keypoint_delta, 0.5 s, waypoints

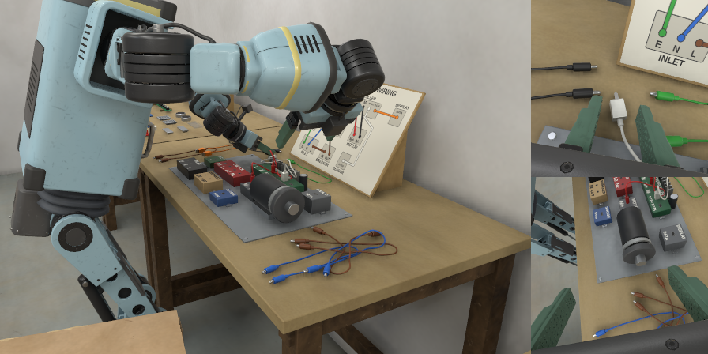R 78 263 915, -32 72 62, 89 1 46, 100. L 5 484 1531, 71 57 41, 49 0 -87, 38. Base. Camera 518, 0 35 94, 100 0 0

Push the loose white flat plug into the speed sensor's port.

R500499500499500501500501499 L513509492488500528488500507 B500500500
